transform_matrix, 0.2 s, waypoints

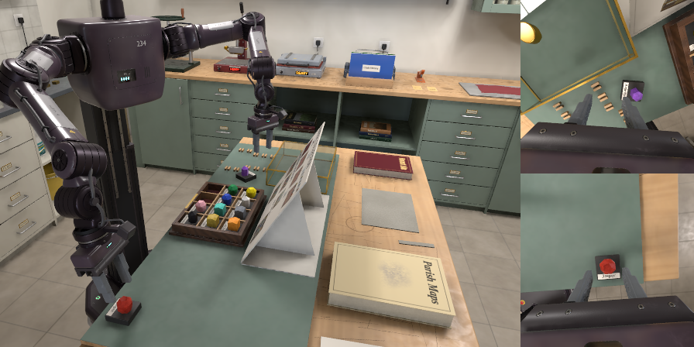R 648 -439 90, 20 10 -97, 42 -91 -1, 50. L 451 289 123, 0 0 -100, -15 -99 0, 50. Base. Camera 1260 -734 673, -56 70 -45, 77 63 2
right matrix: 0.883 0.422 0.204 0.648 0.410 -0.906 0.102 -0.439 0.228 -0.007 -0.974 0.090; gripper: 0.050
left matrix: 0.989 -0.148 0.001 0.451 -0.148 -0.989 0.001 0.289 0.001 -0.001 -1.000 0.123; gripper: 0.050
base: 0.000 0.000 0.000

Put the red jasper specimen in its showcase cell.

right matrix: 0.884 0.422 0.200 0.651 0.412 -0.906 0.095 -0.438 0.221 -0.001 -0.975 0.070
